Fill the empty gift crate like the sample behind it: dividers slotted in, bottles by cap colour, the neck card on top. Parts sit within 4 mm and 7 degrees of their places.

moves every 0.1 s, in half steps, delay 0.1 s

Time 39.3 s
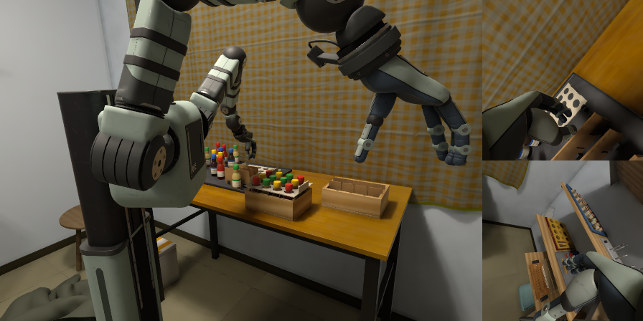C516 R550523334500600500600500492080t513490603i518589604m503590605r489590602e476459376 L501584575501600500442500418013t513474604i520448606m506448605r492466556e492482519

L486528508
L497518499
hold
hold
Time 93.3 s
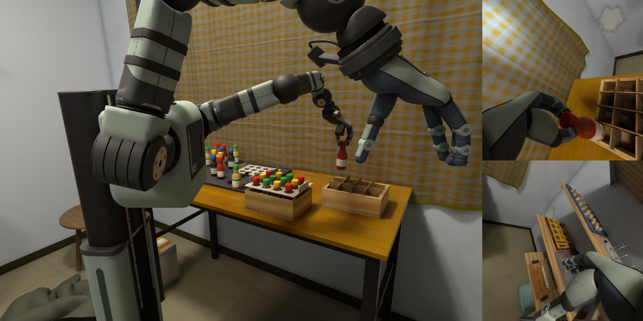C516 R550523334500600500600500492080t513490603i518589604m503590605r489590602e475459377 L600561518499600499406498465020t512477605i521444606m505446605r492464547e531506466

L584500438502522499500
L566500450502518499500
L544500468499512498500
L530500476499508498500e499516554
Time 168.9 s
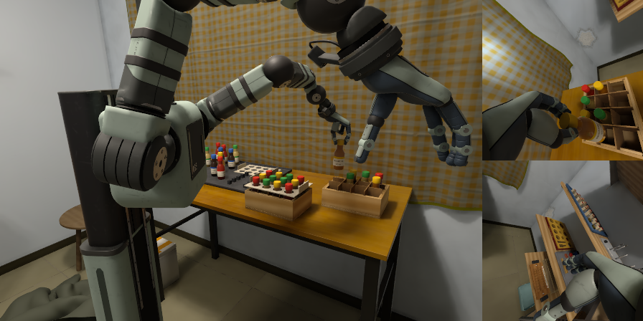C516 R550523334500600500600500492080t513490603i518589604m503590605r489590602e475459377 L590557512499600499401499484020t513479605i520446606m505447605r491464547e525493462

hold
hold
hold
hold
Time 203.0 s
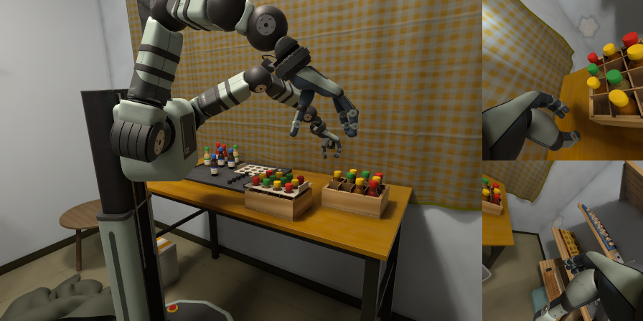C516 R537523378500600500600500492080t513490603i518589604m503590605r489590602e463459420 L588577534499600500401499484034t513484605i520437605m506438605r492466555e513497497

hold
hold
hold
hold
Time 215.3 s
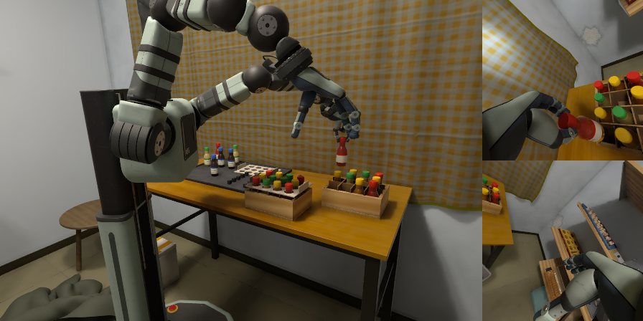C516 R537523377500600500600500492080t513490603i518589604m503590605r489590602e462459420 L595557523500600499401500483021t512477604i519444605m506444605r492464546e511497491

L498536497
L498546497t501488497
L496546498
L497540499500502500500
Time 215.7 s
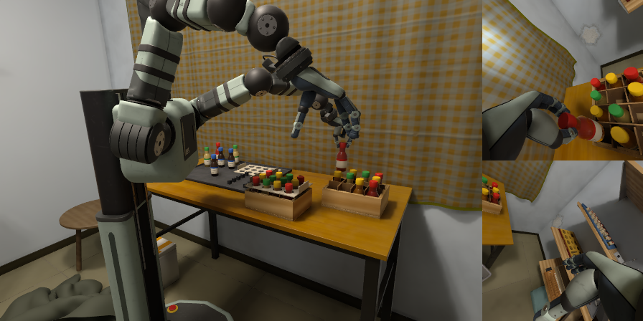C516 R537523377500600500600500492080t513490603i518589604m503590605r489590602e462459420 L596566522500600499401500483021t512477604i519444605m506444605r492464546e512501490

L497534499e507514505
L496530500e505504509
L496528500e503500510
L498514501
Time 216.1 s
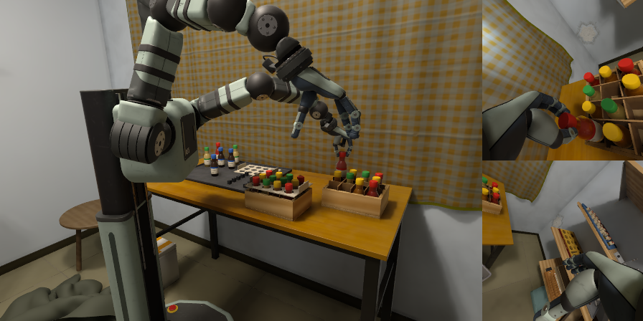C516 R537523377500600501600500492080t513490603i518589604m503590605r489590602e462459420 L595574522500600499401500484021t513477604i519444605m506444605r492464546e513503490

L498502501
hold
hold
L497516499e504506507
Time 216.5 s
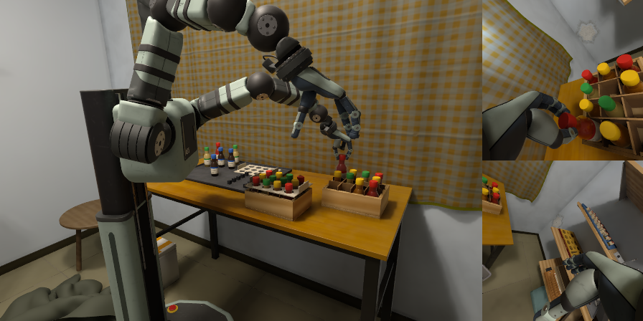C516 R537523377500600500600500492080t513490603i518589604m503590605r489590602e462459420 L596575522500600499401500484021t513477604i519444605m506444605r492464546e513503491

L498536501e507510512
L500548500500498500500e510512517
L500552500e511512519
L498542501e510514517
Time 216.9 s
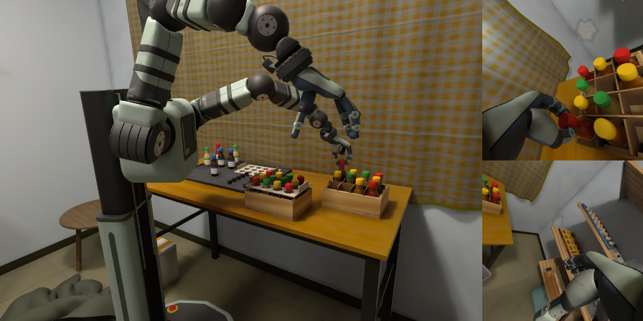C516 R537523377500600500600500492080t513490603i518589604m503590605r489590602e462459420 L596584522500600499401500483021t513477604i519444605m506444605r492464546e515505494

L497526499t501491498i500504499m499505498e507512512
L497514499t500497500i500501500m500502500e504508507
Lt500501500i500499500m500499500
L497500499
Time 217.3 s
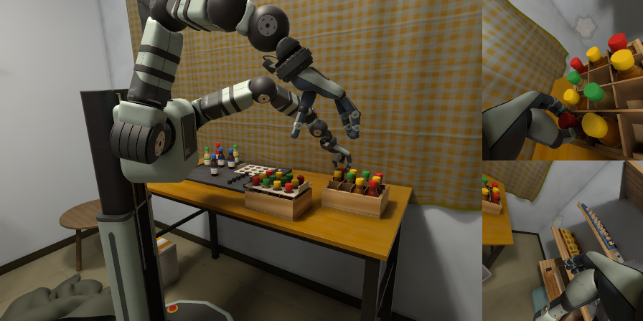C516 R537523377500600501600500492080t513490603i518589604m503590605r489590602e462459420 L596589522500600499401500483022t513479605i520444605m505444605r492464546e516506495

Li500499500m500499500
Lt500501500i500499500m500499500
Lt500503500i500497500m500497500
Lt500505500i500495500m500494500r500501503
Lt500504500i500496500m500495500r500502505
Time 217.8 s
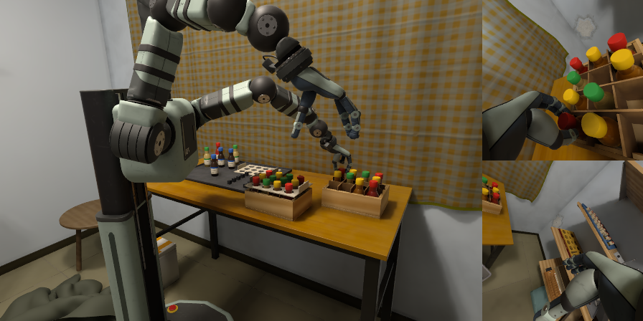C516 R537523377500600500600500492080t513490603i518589604m503590605r489590602e462459420 L596590522500600499401500483028t513481604i520441605m506441605r492464547e516506495

Lr500502506
L497496499r500501505
L497482499r500500504
L497468502
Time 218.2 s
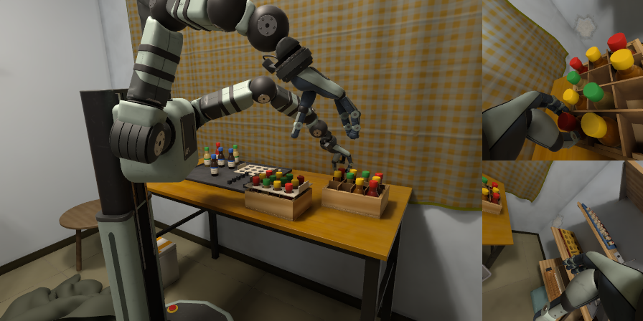C516 R537523377500600500600500492080t513490603i518589604m503590605r489590602e462459420 L596589522500600499401500483034t513484604i520438605m506437605r492466553e516505495

L487458510500498500500
L473458520500494500500e484458509
L449472539500488500500e480446518
L428490555500482500500e480452514
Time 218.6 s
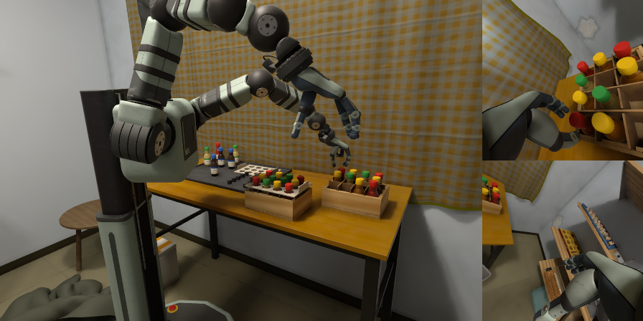C516 R537523377500600501600500492080t513490603i518589604m503590605r489590602e462459420 L592581525500600499402500480034t513484604i520438605m506437605r492466555e512496496

L420498565500480500500e482466506
L416498567500480500500
L416496567501480502500
L418496566501480502500
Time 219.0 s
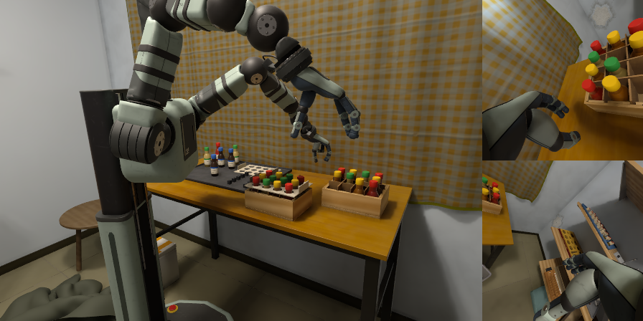C516 R537523377500600500600500492080t513490603i518589604m503590605r489590602e462459420 L574580540501600499406500465034t513484604i520438605m506437605r492466555e508488498

L418496566500480500500
L418498566500480500500
L418498566501480502500
L418496566501480502500e495486528
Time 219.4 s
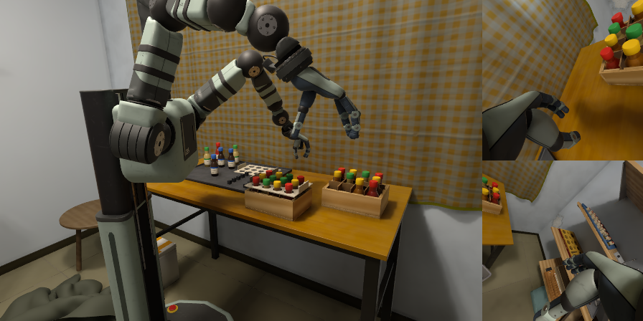C516 R537523377500600501600500492080t513490603i518589604m503590605r489590602e462459420 L556580554501600499413500451034t513484604i520438605m506437605r492466555e506483503

L417496564500480500500e497488534
L417496564500480500500e494488542
L418496566500480500500
L418498566500480500500
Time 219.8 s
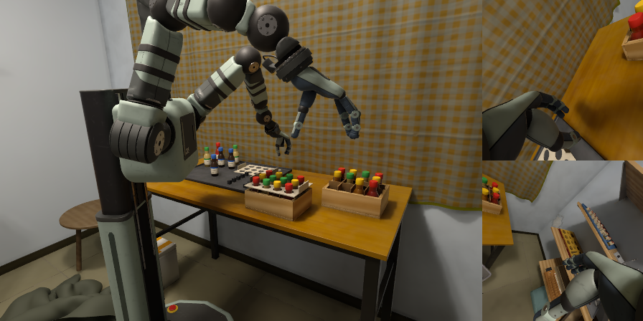C516 R537523377500600501600500492080t513490603i518589604m503590605r489590602e462459420 L538579569501600500421500438034t513484604i520438605m506437605r492466555e504480513

L418498566500480500500
L418496566501480502500
L418496566501480502500
L417496564500478500500
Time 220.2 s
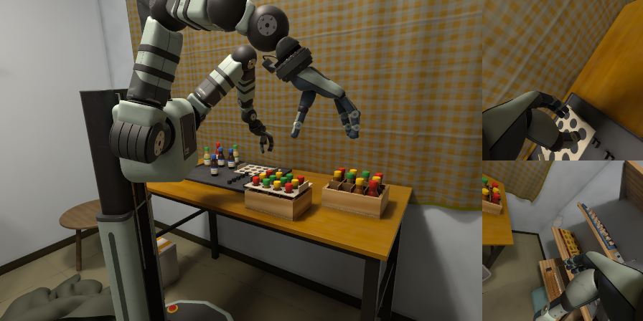C516 R537523378500600500600500492080t513490603i518589604m503590605r489590602e462459420 L520579584500600500432500427034t513484604i520438605m506437605r492466555e500477527

L417496564500478500500
L417496564500480500500
L420496565500480500500
L418496566500480500500e476508555
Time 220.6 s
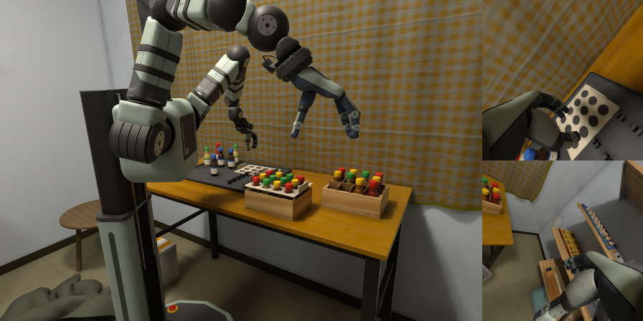C516 R537523378500600500600500492080t513490603i518589604m503590605r489590602e463459420 L502578599500600499445500417034t513484604i520438605m506437605r492466555e493476541

L418496566501480502500e479514551
L419498563501480502500e481516550
L419496563502480499500e476516551
L417496564502480499500
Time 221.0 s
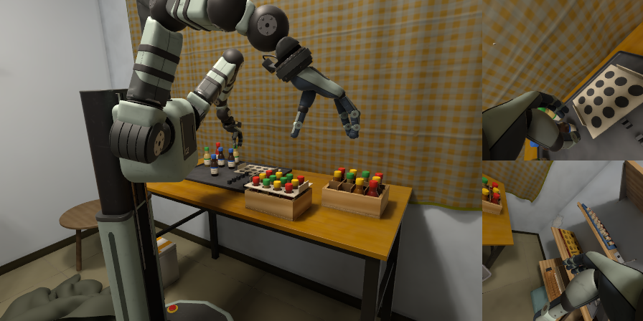C516 R537523378500600500600500492080t513490603i518589604m503590605r489590602e463459420 L484578613500600500458500409034t513484604i520438605m506437605r492466555e488479553

L417496564500478500500
L418496566500478500500
L420496565502480499500
L419496563502480499500
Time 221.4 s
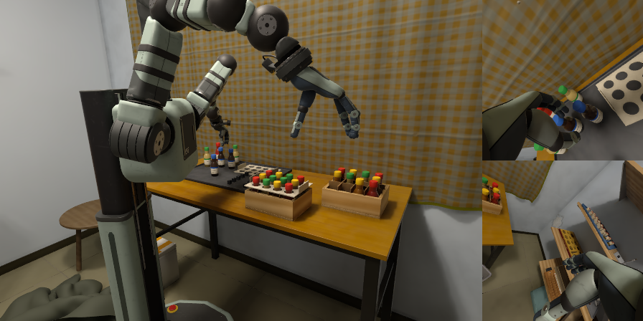C516 R537523378500600500600500492080t513490603i518589604m503590605r489590602e463459420 L466577628500600500473500404034t513484604i520438605m506437605r492466555e479483564

L417496564500480500500
L419498563500480500500e469536543
L424504557503480501500e479546540
L436510549503484501500e476542535
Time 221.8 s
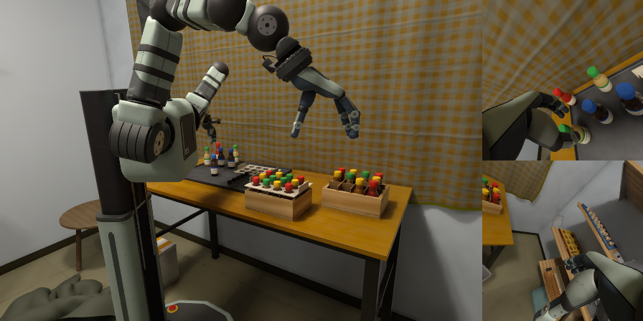C516 R537523378500600500600500492080t513490603i518589604m503590605r489590602e463459420 L448577643500600500488500401034t513484604i520438605m506437605r492466555e472491574

L461520529500490500500
L486526508
L497518499
hold
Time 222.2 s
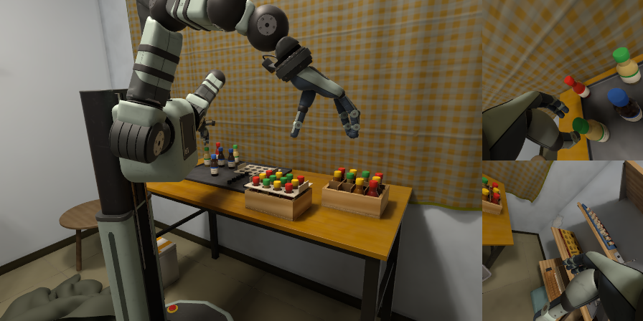C516 R537523378500600500600500492080t513490603i518589604m503590605r489590602e463459420 L441582648500600499495499400034t513484604i520438605m506437605r492466555e468496577

hold
hold
hold
hold
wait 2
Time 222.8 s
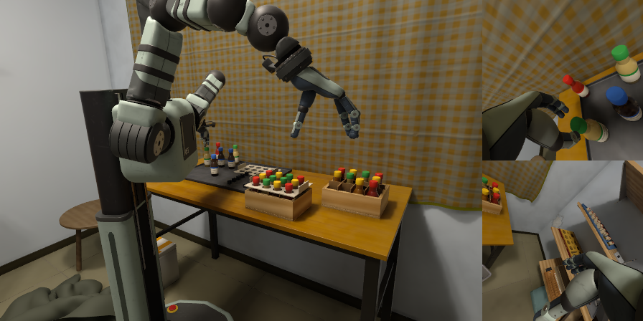C516 R537523378500600500600500492080t513490603i518589604m503590605r489590602e463459420 L442582648500600500494500400034t513484604i520438605m506437605r492466555e468496577

hold
L498498497
hold
L498498497
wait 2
L498510497502500499500
L498522497
L498524497
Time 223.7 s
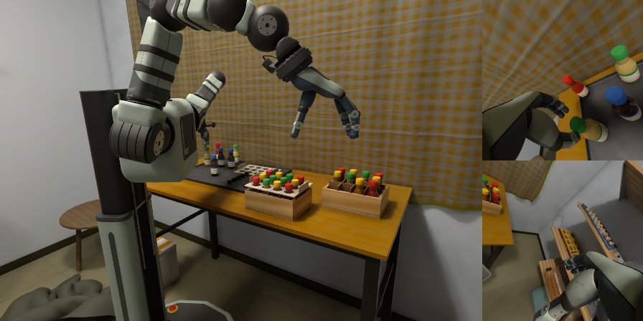C516 R537523378500600500600500492080t513490603i518589604m503590605r489590602e463459420 L442584648500600500494500400034t513484604i520438605m506437605r492466555e468497578

L499520498
Le492500502
L499502498e484490500
Le481486499
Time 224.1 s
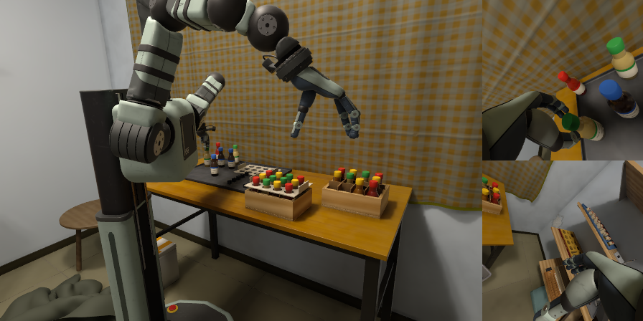C516 R537523378500600500600500492080t513490603i518589604m503590605r489590602e463459420 L442588648500600501494501400034t513484604i520438605m506437605r492466555e466497579

L496500498t500497500i500502500m500503500e481488499
L497506499501500502500t500495500i500505500m500505500e485496502
L499510498m500505500e489500502
L499506498t500496500i500505500m500505500
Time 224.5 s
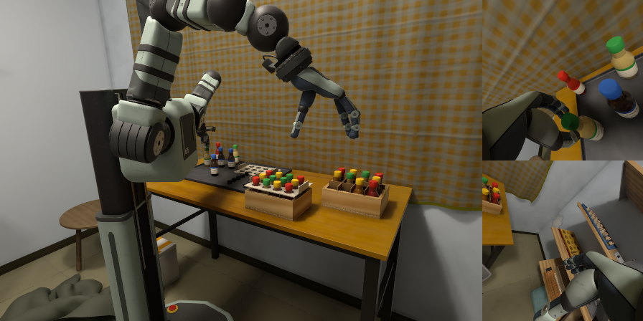C516 R537523378500600500600500492080t513490603i518589604m503590605r489590602e463459420 L441589648500600501494501400028t513481604i520441605m506440605r492466555e463495579

Lt500496500i500505500m500505500
Lt500496500i500505500m500505500
Lt500499500i500501500m500501500
Lt501493498i500502499m500502498r500500499
Lt501488497i499504499m499504498r500500497
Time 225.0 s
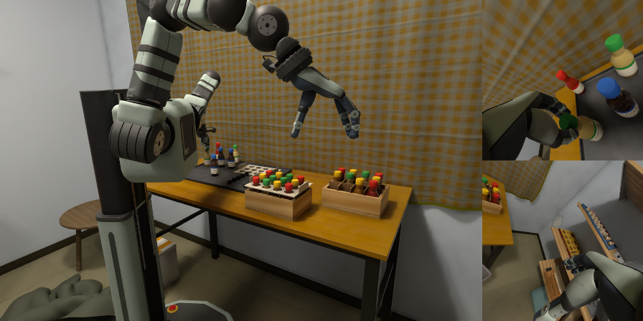C516 R537523378500600500600500492080t513490603i518589604m503590605r489590602e463459420 L442590648500600501494501400023t513479605i520444606m506444606r492466555e463495579

Lt501487496i499506498m499506497
Li499507498m500507498
L499496498t501488497i499508498m500507498r500500498
L499488498i499507498r500500498
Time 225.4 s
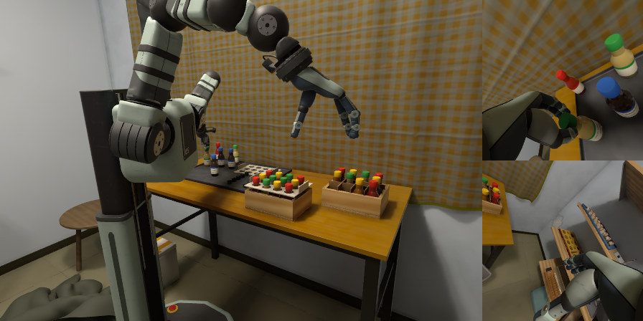C516 R537523378500600500600500492080t513490603i518589604m503590605r489590602e463459420 L442590648500600501494501400020t513477604i520444605m505445605r492466552e463495579

L499470498r500500498
L498448497
L504422495r500500498
L511406491
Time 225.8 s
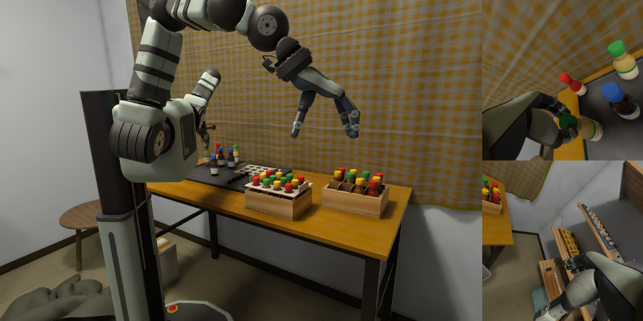C516 R537523378500600500600500492080t513490603i518589604m503590605r489590602e463459420 L442582648500600501495501400020t513478604i520445605m505445605r492466550e465489575

L522398485
L536402479500502500500r500499499
L550412471499508498500
L565424465499514498500
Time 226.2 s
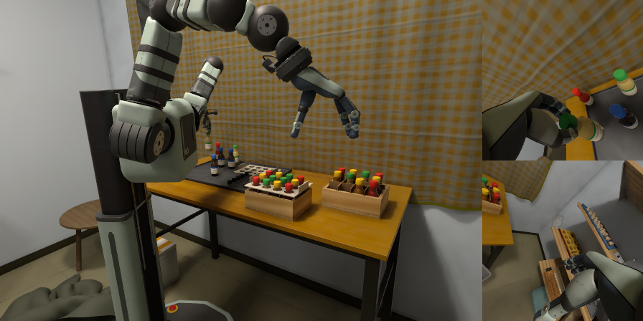C516 R537523378500600500600500492080t513490603i518589604m503590605r489590602e463459420 L449560644500600501493501400020t513478604i520445605m505445605r492466548e470477563

L576440459500518500500
L584458454500522500500m500505498r500499499
L590474453500522500500
L592486452500520500500
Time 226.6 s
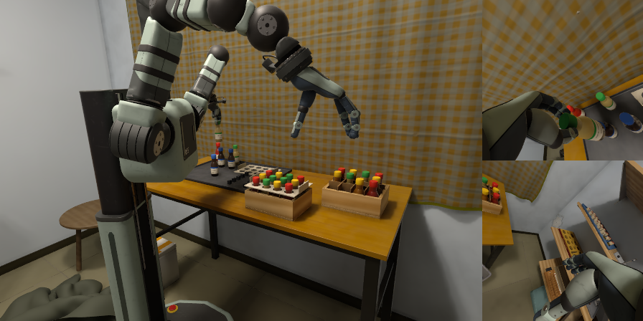C516 R537523378500600500600500492080t513490603i518589604m503590605r489590602e463459420 L467549635500600501479501402020t513478604i520445605m505445605r492465547e478471550

L591494450500520500500
L591498450500520500500e545502453
L593498449499518498500
L593500449499518498500
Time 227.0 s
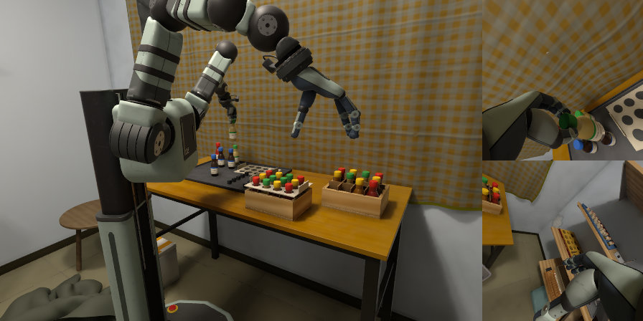C516 R537523378500600500600500492080t513490603i518589604m503590605r489590602e463459420 L488549624500600501464501407020t513478604i520445605m505445605r492464547e488471539

L590500448500518500500
L589500446500518500500
L587498443500518500500
L585498439500518500500
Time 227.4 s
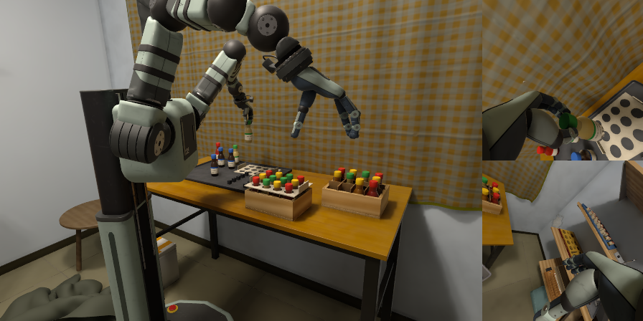C516 R537523378500600500600500492080t513490603i518589604m503590605r489590602e463459420 L509549613500600501452501413020t513478604i520445605m505445605r492464547e494472528

L583500436499518498500
L581500433499520498500e524514449
L579500429500520500500
L577500426500518500500
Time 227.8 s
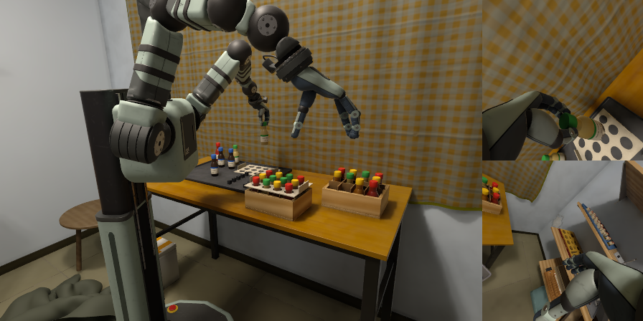C516 R537523378500600500600500492080t513490603i518589604m503590605r489590602e462459420 L528550598500600501439500421020t513478604i520445605m505445605r492464547e499475517

L573498423499518498500
L571498422499518498500
L567500420500518500500
L565500416500518500500
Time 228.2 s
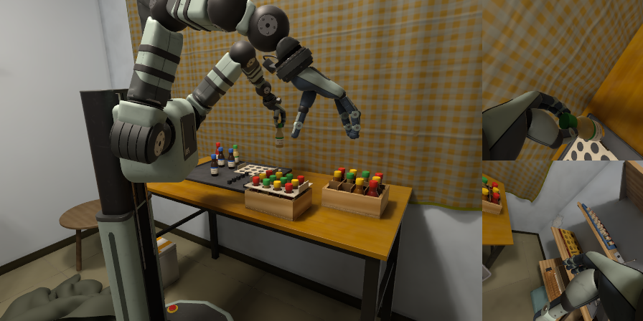C516 R537523378500600500600500492080t513490603i518589604m503590605r489590602e462459420 L545550581500600500429500430020t513478604i520445605m505445605r492464547e501477505

L565500416500518500500
L562500416500518500500
L562500416499520498500
L562500416499520498500e494502478
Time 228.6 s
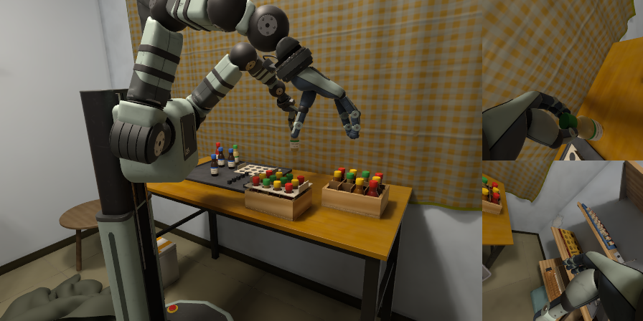C516 R537523377500600500600500492080t513490603i518589604m503590605r489590602e462459420 L560551562500600500420500440020t513478604i520445605m505445605r492464547e501480496

L562500416500518500500e489490493
L562498416500518500500e489486504
L562498416499518498500e493488511
L562500416499518498500e503498510
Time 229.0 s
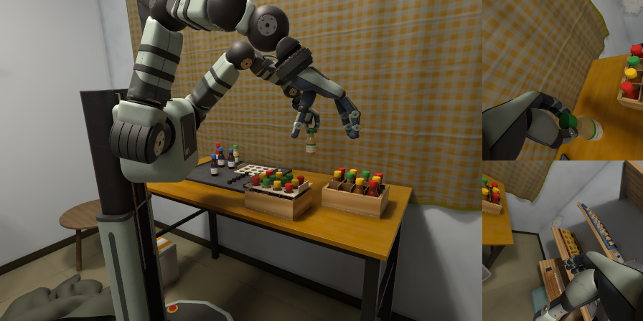C516 R537523377500600500600500492080t513490603i518589604m503590605r489590602e462459420 L574552544499600500412500453020t513478604i520445605m505445605r492464547e498477495

L563500417500518500500e514514501
L565500416500518500500
L564500415499518498500
L562500416499518498500
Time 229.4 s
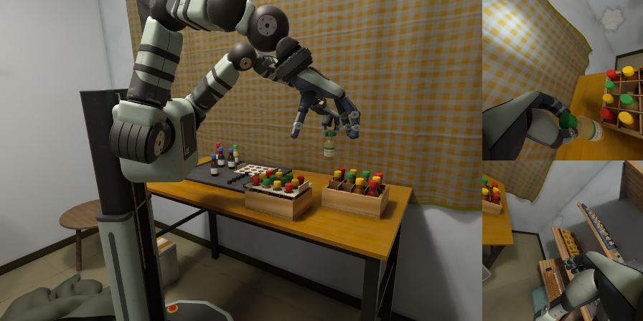C516 R537523377500600500600500492080t513490603i518589604m503590605r489590602e462459420 L589552525500600500406500465020t513478604i520445605m505445605r492464547e502481495

L562500416500518500500
L562500418500518500500
L557504423499518498500
L547510438499514498500
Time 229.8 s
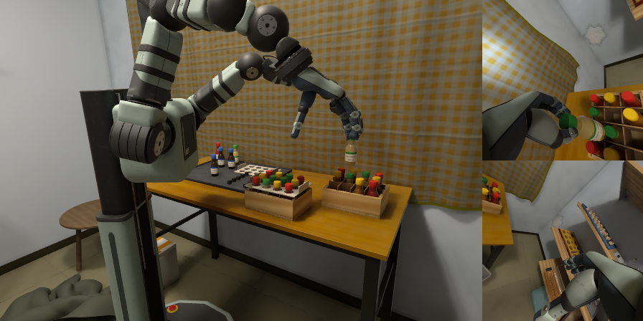C516 R537523377500600500600500492080t513490603i518589604m503590605r489590602e462459420 L602553508499600500403499477020t513478604i520445605m505445605r492464547e507488495

L526520464499508498500
L506524487
L498512497
hold
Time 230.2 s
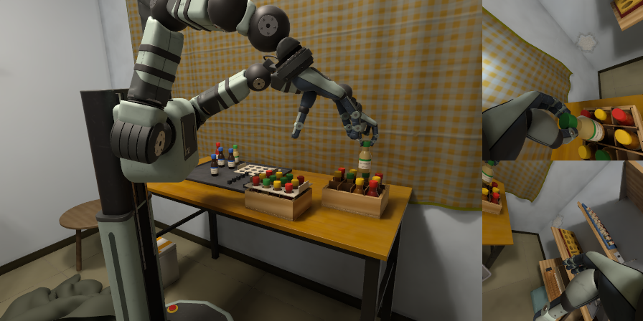C516 R537523377500600501600500492080t513490603i518589604m503590605r489590602e462459420 L609558499500600500401500484020t513478604i520445605m505445605r492464547e512496496

hold
hold
hold
hold
hold
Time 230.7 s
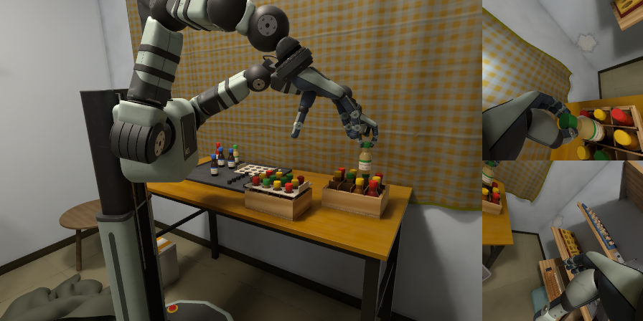C516 R537523377500600501600500492080t513490603i518589604m503590605r489590602e462459420 L609558499500600500401500484020t513478604i520445605m505445605r492464547e512496496

hold
hold
L496498505
hold
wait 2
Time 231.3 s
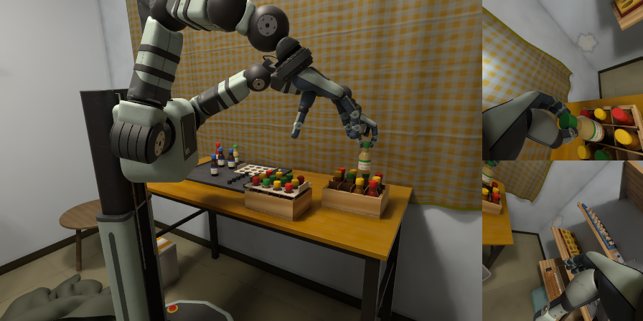C516 R537523377500600501600500492080t513490603i518589604m503590605r489590602e462459420 L609558499500600500401500484020t513478604i520445605m505445605r492464547e512496496

L497516502501500502500
L496534505499500503500
L496542505
L497542502
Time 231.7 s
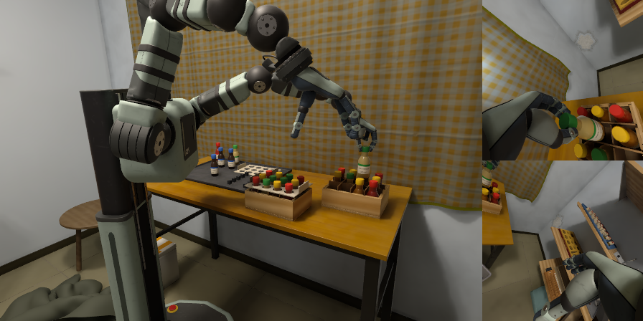C516 R537523377500600501600500492080t513490603i518589604m503590605r489590602e462459420 L608564500499600500401499484020t513478604i520445605m505445605r492464547e513499496

L496540500
L496534500
L496530500
L497526499t500487496
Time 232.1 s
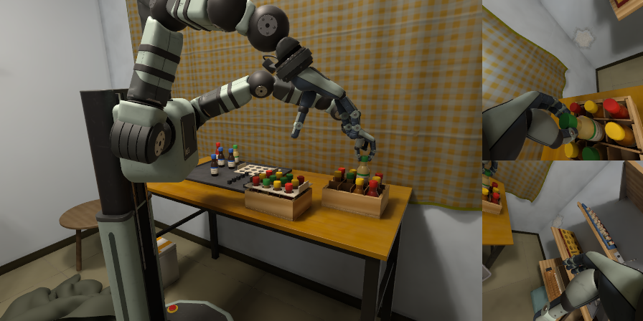C516 R537523377500600501600500492080t513490603i518589604m503590605r489590602e462459420 L608573500499600500401499484020t513478604i520445605m505445605r492464547e515502495

L498514501
L497504502
hold
hold
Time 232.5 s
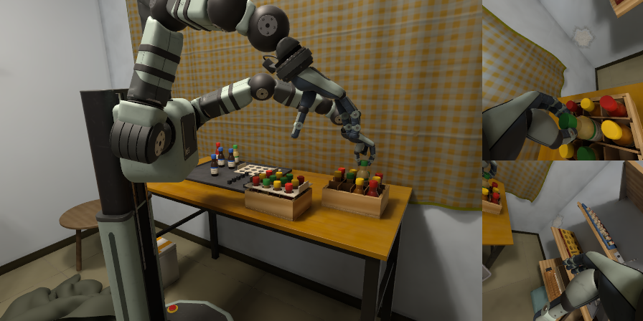C516 R537523377500600501600500492080t513490603i518589604m503590605r489590602e462459420 L608575500499600500401499484020t512478604i520445605m505445605r492464547e515504495

hold
hold
L497516499
L499536498500498500500
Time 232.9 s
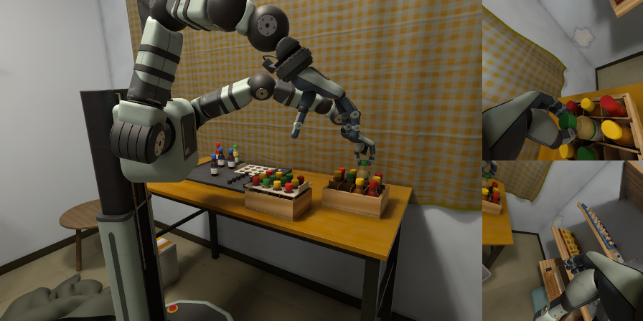C516 R537523377500600501600500492080t513490603i518589604m503590605r489590602e462459420 L608576500499600500401499484020t512478604i520445605m505445605r492464547e515504495

L498548497
L498548497
L497538499
L497526502t501491498i499505499m500505499
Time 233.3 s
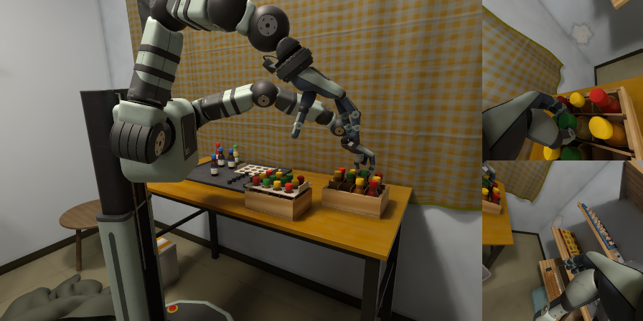C516 R537523377500600501600500492080t513490603i518589604m503590605r489590602e462459420 L609587499499600500401499483020t512478604i520445605m505445605r492464547e517511495

L496514500t500497500i500502500m500502500
L497506499t500501500i500499500m500499500
hold
Li500499500
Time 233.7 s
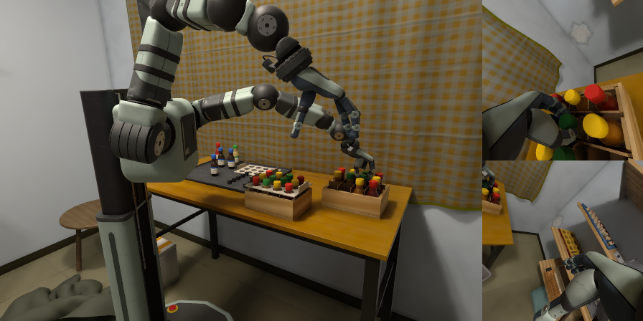C516 R537523377500600501600500492080t513490603i518589604m503590605r489590602e462459420 L608589499499600500401499483024t512480604i520443605m505444605r492464547e518512495

Lt500501500i500499500m500499500
Lt500503500i500497500m500496500
L497498502t500505500i500495500m500494500r500501502
Lt501504500r500501504
Li500497500r500501504
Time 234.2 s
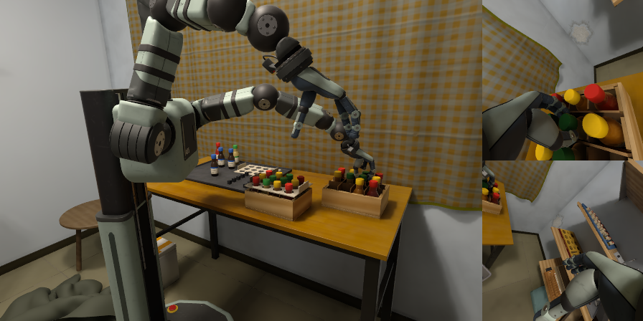C516 R537523377500600501600500492080t513490603i518589604m503590605r489590602e462459420 L608589499499600500401499483031t512483604i520440605m505439605r492465548e518512495

L497496499t501500500r500501505
L497482499r500501504
L497466502r500501503
L492452507r500500502
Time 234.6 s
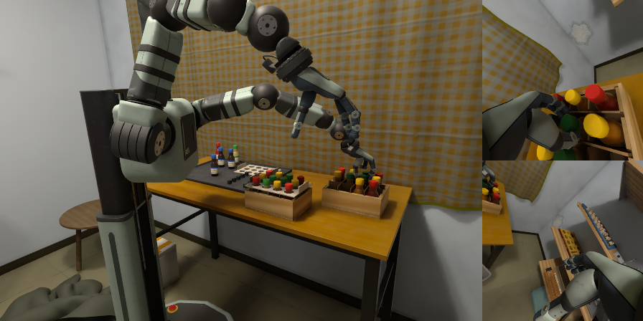C516 R537523377500600501600500492080t513490603i518589604m503590605r489590602e462459420 L609587499499600500401499483034t512484604i520438605m505437605r492466554e517510495

L485444513
L464452537500492500500
L444468562500482500500
L433484576500478500500
